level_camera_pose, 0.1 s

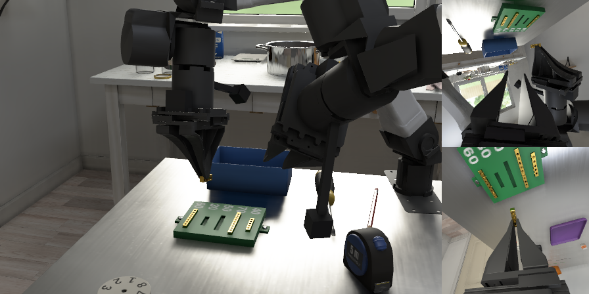R -25 265 685, -4 97 -24, 92 -6 -40, 5. L 71 215 593, -29 49 82, -91 -40 -9, 24. Camera 375, 0 32 95, 100 0 0
R494566421496597476592494460005 L518554398471549582409460491024

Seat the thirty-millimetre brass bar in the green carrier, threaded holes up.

R493571424492598481594502466000 L518554398471549582406471484024
